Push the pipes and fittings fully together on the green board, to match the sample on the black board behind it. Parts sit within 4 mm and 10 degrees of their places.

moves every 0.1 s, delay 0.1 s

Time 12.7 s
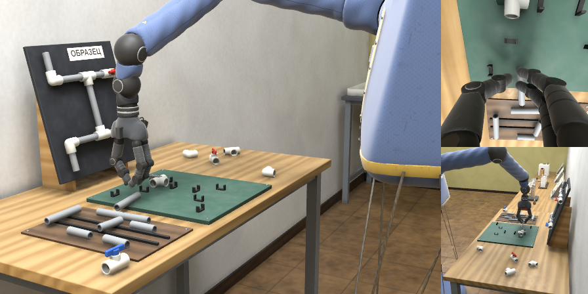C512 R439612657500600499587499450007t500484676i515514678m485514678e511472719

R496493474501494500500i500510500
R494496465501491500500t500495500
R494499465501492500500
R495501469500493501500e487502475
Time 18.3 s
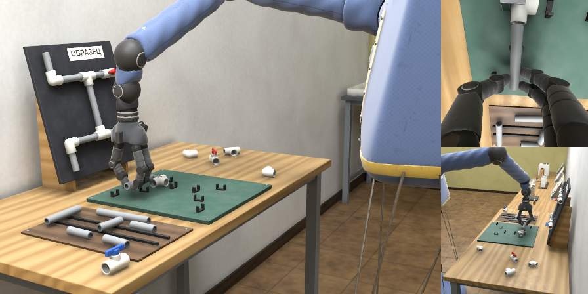C512 R438616661500600500586501450014t500481676i515518678m485518677e511474721

R502503500
R502504500
R502504500
R502504500500501500500
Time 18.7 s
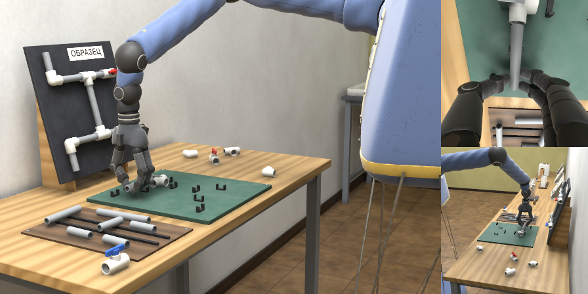C512 R438619662500600499586500449014t500481676i515518678m485518677e512476722

R502504500
R501504499
R501503499
R501502500
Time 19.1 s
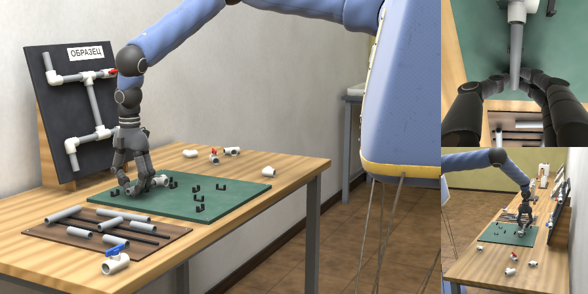C512 R439621662500600499586500448014t500481676i515518678m485518677e512478722

R502501501
R503499502
R503498503
R503498503
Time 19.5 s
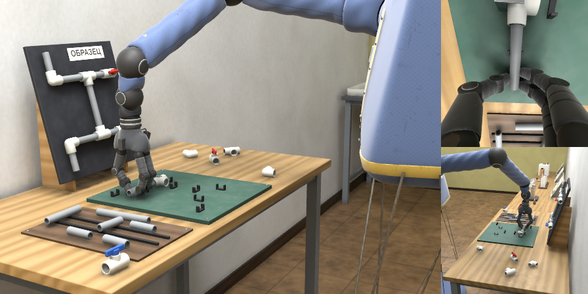C512 R439622664500600499586500448014t500481676i515518678m485518677e512478723

R503499504
R503499504
R503498503
R503498502
